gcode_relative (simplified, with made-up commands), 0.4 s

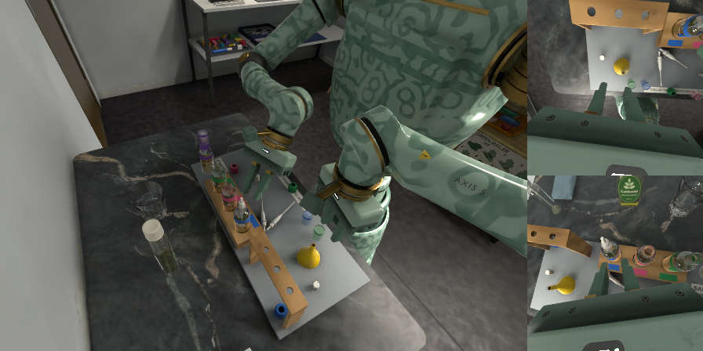R 465 32 129, 53 23 -82, 38 -92 -1, 23. L 388 213 187, 0 0 -100, -15 -99 0, 30. Base. Camera 645 369 607, -35 -57 -74, -88 47 6

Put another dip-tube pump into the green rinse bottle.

T1 G91 G1 X-18.8 Y-12.9 Z-28.7 A1.6 B-0.7 C16.7 S22.6
